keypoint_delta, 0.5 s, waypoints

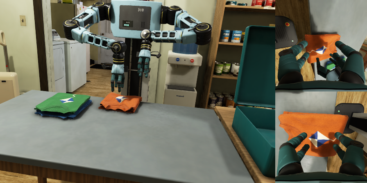R -91 328 1094, 1 100 -1, 11 1 99, 69, tips 18 -43 131, 19 42 131, -19 42 131, -19 -42 131. L 45 250 1136, -6 91 -40, -13 -41 -90, 69, tips 19 43 131, 19 -42 131, -19 -42 131, -19 42 131. Base. Camera 413, 2 30 95, 100 -6 0

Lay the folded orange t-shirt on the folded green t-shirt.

R492512646482407379489511357t500498500i500503500m500504500r500496500 L481586527477463471482496466t500503500i500496500m500496500r500504500 B500500500
